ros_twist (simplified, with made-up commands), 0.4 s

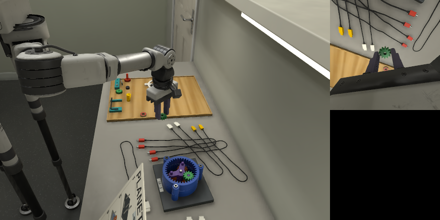R 670 -103 112, 0 0 -100, -78 -63 -1, 32. Base. Camera 587 -802 641, 11 80 -59, 99 -12 2

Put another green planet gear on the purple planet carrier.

twist: {linear: {x: 0.050, y: -0.237, z: 0.010}, angular: {x: -0.01, y: 0.00, z: -0.14}}
gripper: {position: 0.026}
cmd_vel: {linear: {x: 0.000, y: 0.000}, angular: {z: 0.000}}
